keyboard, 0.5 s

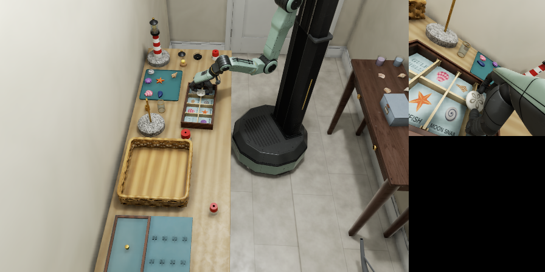R -23 1469 1491, 0 100 0, -98 0 22, 28, tips 21 24 129, 22 88 131, 8 54 76, -13 51 68. Base. Camera 1522, 0 79 62, 100 0 0

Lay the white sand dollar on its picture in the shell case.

> d2 f14 w1 e1 x15
